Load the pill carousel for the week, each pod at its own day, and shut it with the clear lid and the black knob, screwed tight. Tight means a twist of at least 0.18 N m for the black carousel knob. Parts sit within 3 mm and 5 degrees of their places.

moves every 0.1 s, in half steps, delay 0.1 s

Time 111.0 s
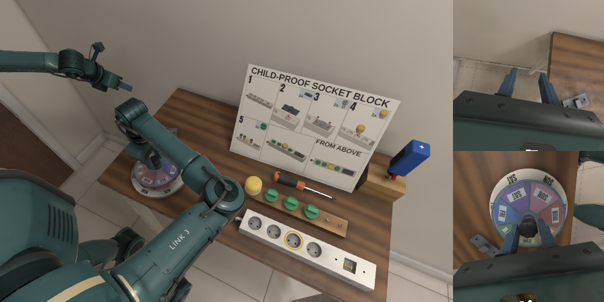C555 R442652348500600500461500408045e496610296 L405642423528581551587501451042e319581374

R502500499500492500500
R500500500500456500500
R500500500500418500500
R500500500500398500500
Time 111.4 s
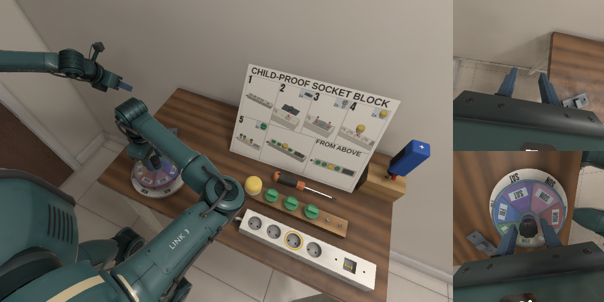C555 R442652348500600500473500404046e496609296 L405642423528581551587501451042e319581374

R502500499500396500500
R500500500498396501500
R500500500498396501500
R500500500500394500500
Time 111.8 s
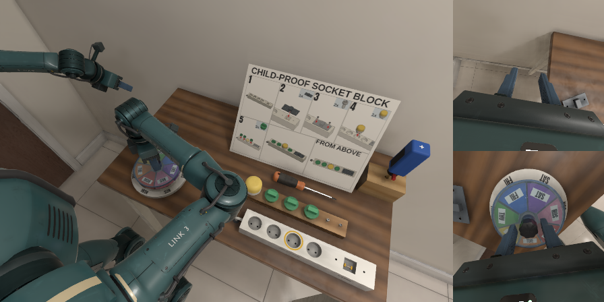C555 R442652347500600499556500417046e497604296 L405642423528581551587501451042e319581374

R502500499500394500500
R500500500500394500500
R500498500501396502500
R500500500501394502500
